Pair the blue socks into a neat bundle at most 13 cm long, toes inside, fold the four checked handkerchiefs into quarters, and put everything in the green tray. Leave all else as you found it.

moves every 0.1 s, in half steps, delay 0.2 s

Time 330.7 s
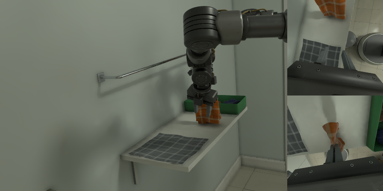C513 R568597607500600500547500588003e625509618 L553596556503588548581526448044e544505468

hold
hold
hold
hold
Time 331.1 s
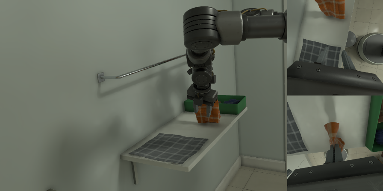C513 R568597607500600500546500589003e625509618 L553596556503588548581526448044e544505468

hold
hold
hold
hold
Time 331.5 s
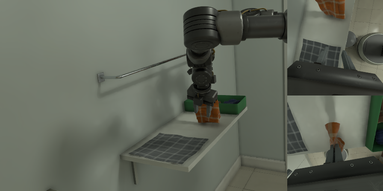C513 R568597607500600500547500589003e625509618 L553596556503588548581526448044e544505468

hold
R502494504500496500500
R503488510502490501500
R503482517503486502500
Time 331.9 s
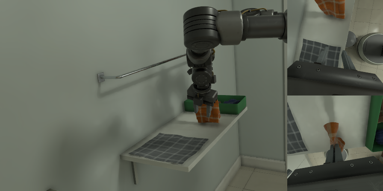C513 R568597607500600500546500589003e625509618 L553596556503588548581526448044e544505468

R505478521504482505500
R505474524504478505500
R506472526504476505500
R506474529505476504500
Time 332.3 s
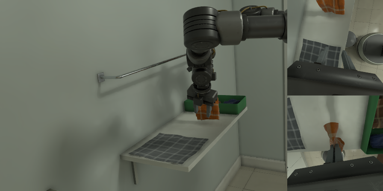C513 R569592611497600502534499594003e628505622 L553596556503588548581526448044e544505468

R506474529505476504500
R506476529505474504500
R505478531504474505500
R505482531504476505500
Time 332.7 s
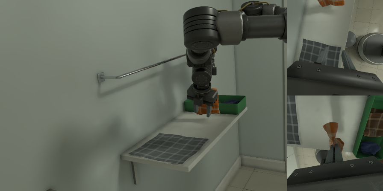C513 R570587617494600505517496598003e632500627 L553596556503588548581526448044e544505468

R505484531505476504500
R505484531506476505500
R505486531511476505500
R506488532511476505500
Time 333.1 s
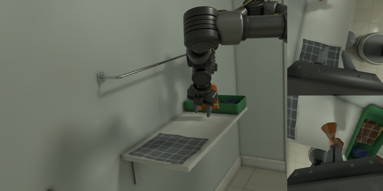C513 R571584623490599506502494600003e634497630 L553596557503588548581526448044e544505468

R506488532511478505500
R505490534511478505500e520480517
R506490532511478505500
R505490534511476505500
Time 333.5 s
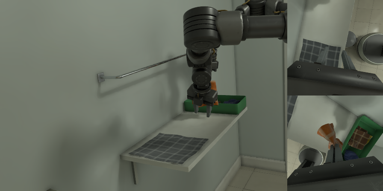C513 R572581630484598512484485598003e639493635 L553596556503588548581526448044e544505468

R505490534511476505500
R507492535511478505500
R507492535511478505500
R504492535511478505500
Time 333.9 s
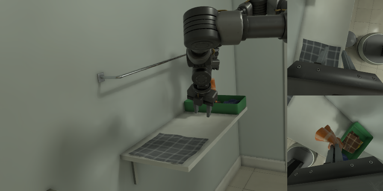C513 R573580637478596517469477592003e644490639 L553596556503588548581526448044e544505468

R504494535511476505500
R506496536511476505500
R506496539511478505500
R506496539511478505500
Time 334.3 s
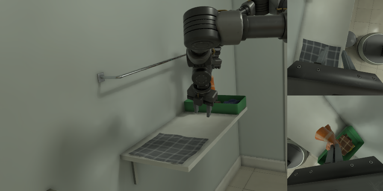C513 R574578644471594520455469584003e649489644 L553596556503588548581526448044e544505468

R505498541512480507500
R505500544514480508500e533510529
R506502549516482509500e536516531
R508506553516482509500
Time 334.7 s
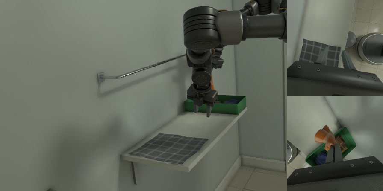C513 R575578653464590523445459573003e655490649 L553596556503588548581526448044e544505468

R508508553516482509500e538524533
R507508552516482509500e538530533
R507510552517482510500
R504512550517482510500
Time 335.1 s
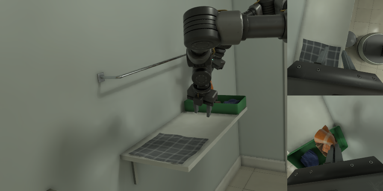C513 R577579664455585528439448560003e663494655 L553595556503588548581526448044e544505468

R500512547516482509500
R494512542516484509500
R489514539515486511500e523532516
R484516535511490513500e518542516
